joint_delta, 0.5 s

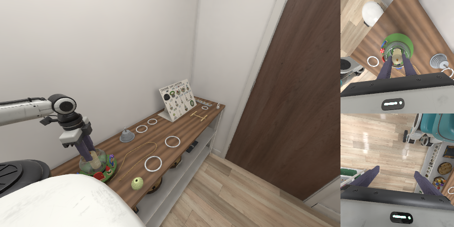R joints 153 69 -115 122 -53 107 -126, 295 -304 376, 0 0 -100, 0 100 0, 128. L joints 76 129 -86 120 94 -79 -45, 166 559 154, 0 0 -100, 59 81 0, 36. Torso joints 398. Base. Head 40 32. Camera 139 58 589, 65 55 -53, 64 -77 0

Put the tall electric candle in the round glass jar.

L506490447497470543507465 B500500500 E500500
